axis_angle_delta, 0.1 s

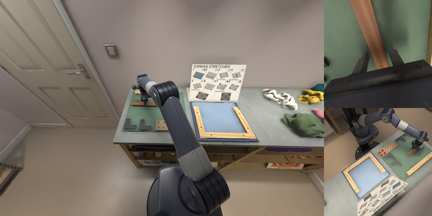R 627 297 34, 0 1 -100, 100 -2 0, 50. Base. Camera 20 156 681, 65 1 -76, 2 -100 0

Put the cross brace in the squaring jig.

position: 0.0 0.0 -0.9
base: 0.0 0.0 0.0
